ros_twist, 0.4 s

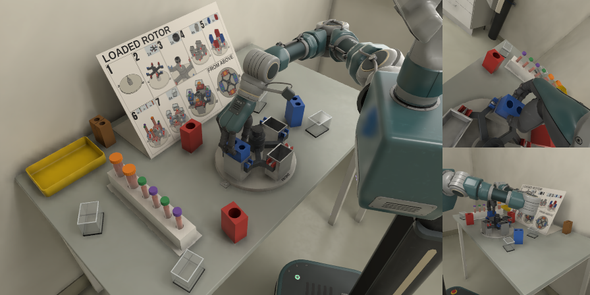R 382 -121 907, -1 -1 -100, 51 86 -1, 33, tips 14 21 124, 23 69 125, 6 70 125, -10 42 56, -22 41 51. Base. Camera 263 551 1583, 17 -69 -71, -97 -23 -1

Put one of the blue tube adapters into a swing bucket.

twist: {linear: {x: -0.001, y: 0.001, z: -0.042}, angular: {x: 0.00, y: 0.00, z: 0.00}}
gripper: {position: 0.018}
thumb: {thumb_x: 0.000, thumb_y: 0.000, thumb_z: 0.000}
index: {index_x: 0.000, index_y: 0.000, index_z: 0.000}
middle: {middle_x: 0.000, middle_y: 0.000, middle_z: 0.000}
ring: {ring_x: 0.000, ring_y: 0.000, ring_z: 0.000}
little: {little_x: 0.000, little_y: 0.000, little_z: 0.000}
cmd_vel: {linear: {x: 0.000, y: 0.000}, angular: {z: 0.000}}
